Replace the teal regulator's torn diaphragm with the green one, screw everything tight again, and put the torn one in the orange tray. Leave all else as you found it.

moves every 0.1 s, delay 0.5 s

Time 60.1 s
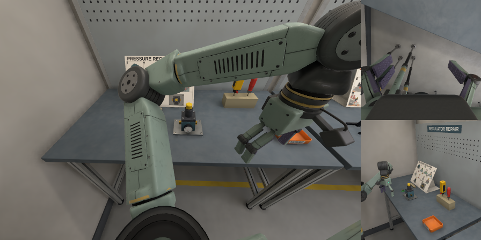C542 R554566297500600500595500532120e475539325

hold
R495501508500503500500
R486502520500507500500e480505497
R477503532500510500500e467506493
R471503539500512500500e462504488
R470503542500514500500e462504486
R469503543500514500500e462497480
R472503538501513500500e470498483
R475503533501511501500e478502488
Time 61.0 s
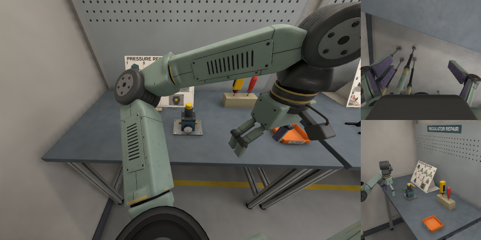C542 R550567303500600500597500526120e471541325

R484502522501508501500e487501493
R493501510
hold
hold
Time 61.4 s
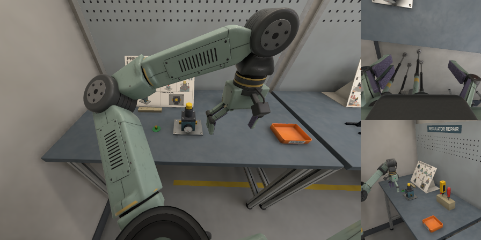C542 R538568320500600499600500506120e456542319

R500499500
R500496500e500496500
R500491500e500492500
R501491500e500491500
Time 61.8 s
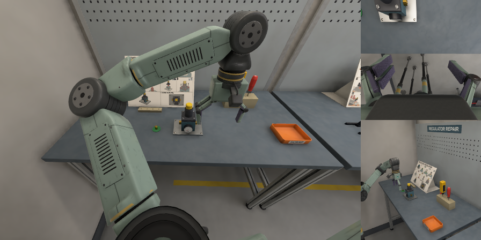C542 R532569328500600500600500497120e449542316

Re499495500
R500499500
hold
hold
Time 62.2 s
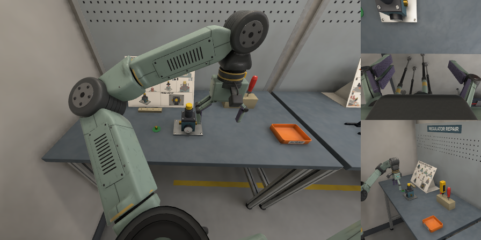C542 R532569327500600500600500497120e449543316

hold
B501499500
B507495500
B517486500
B529477500
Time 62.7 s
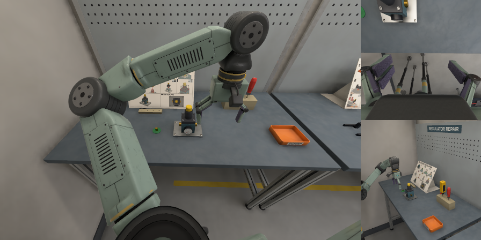C542 R532569328500600500600500497120e449542316

B538469500
B544465500
B546463500
B544465500
B540468500
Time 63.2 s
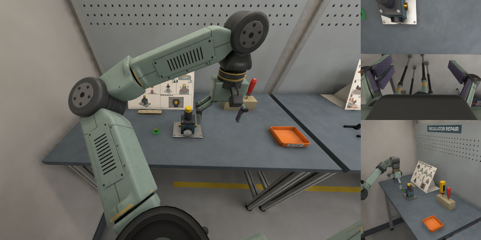C542 R532569328500600501600500497120e450542316

B532474500
B523482500
B510492500
hold
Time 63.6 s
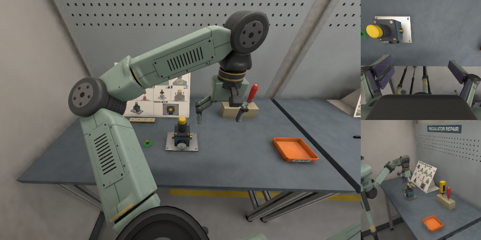C542 R532569328500600500600500497120e449542316

hold
hold
hold
hold
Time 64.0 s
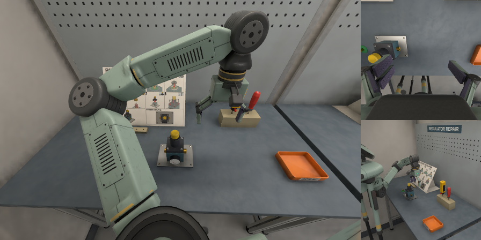C542 R532569327499600500600501497120e449542315

hold
R504502512500489500460
R509505523500479500500
R511506529500474500500
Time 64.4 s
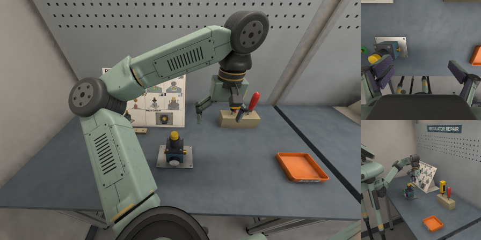C542 R532569328500600500600500497120e449542316

R511506529500474500500
R511506529501473500500
R512506529501473499500
R512506530501472499500
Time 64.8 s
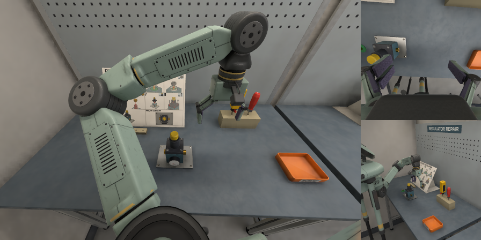C542 R533569331499600500600500507118e450542316

R511506530501473500500
R511506530501473500500
R512506530501473500500e518502509
R511506529501473499500e518510513
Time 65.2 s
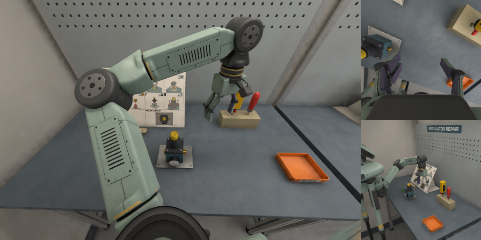C542 R538572343499600500590501544087e455538317

R512507528501473499500
R513506526501473500500
R515505524501474500500
R517504521501474500500
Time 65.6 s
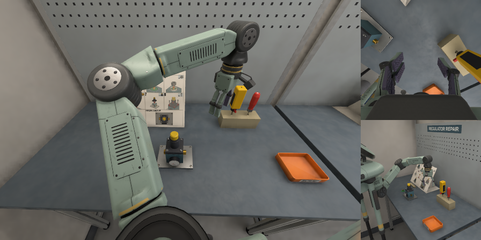C542 R542574355499600500566501575080e462535319

R520504518501475500500
R528503516501483500500
R534503515501492499500
R536503511
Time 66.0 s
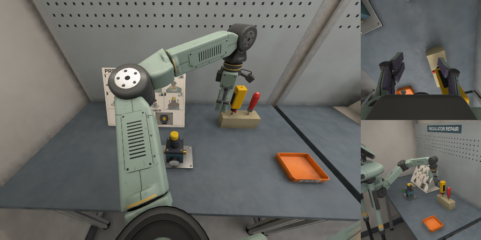C542 R547577366500600500533501595080e470537323

R533502506
R522501502
R508500500
hold
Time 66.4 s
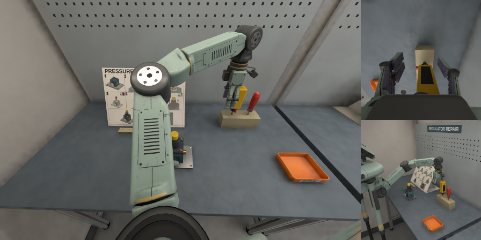C542 R557578374499600500503500600080e482537326

R499500500500500500500
hold
hold
R500500499500501500460
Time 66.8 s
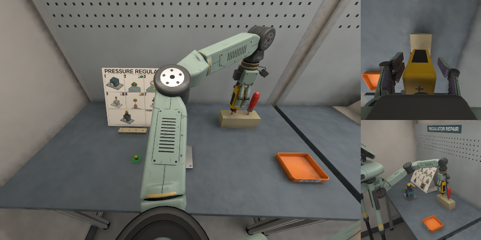C542 R568579376500600500503500600080e495539328

R500500499501501500460
R500501499501500500460
R500500500500500500460
R500500500500500500460
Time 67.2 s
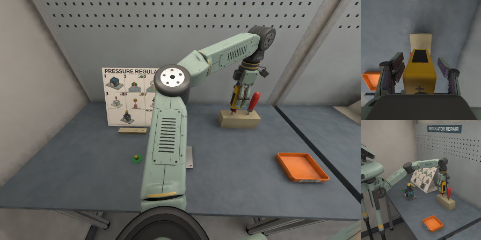C542 R568579376500600500502500600080e495539328

R500500500500500500460
R500500500500500500460
R500500500500500500460
R500500500500500500490
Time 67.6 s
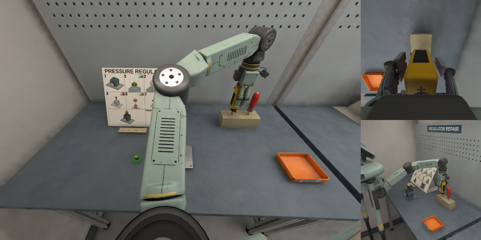C542 R568579376500600501503499600065e494539328

R500500500500500500490
R500500500500500500490
R500498500
R500490500
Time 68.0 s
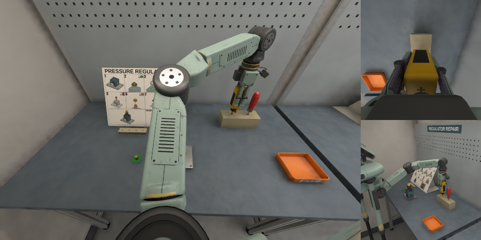C542 R568579376500600501503499600041e494539328

R500479500
R500470499
R500468499
R500468500
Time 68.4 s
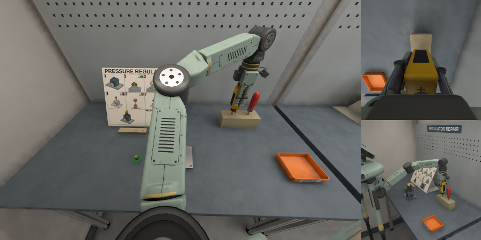C542 R568579376500600501503499600041e494539328

R499469499
R492474496
R482481491
R467494485
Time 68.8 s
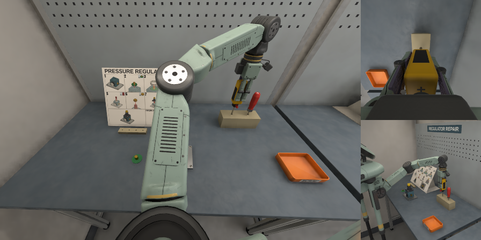C542 R568571376500600501503499600041e497536326

R456505479
R450512476e436507497
R449512475e438513495
R449512475e442511489
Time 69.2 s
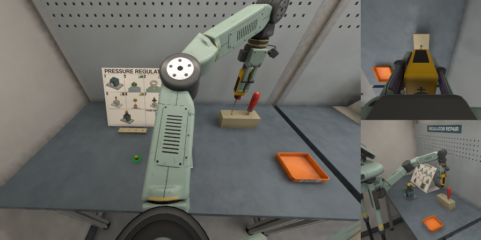C542 R566559375500600501503499600041e500532323

R449512475498500500500e445508482
R448512474
R448512475
R449512475
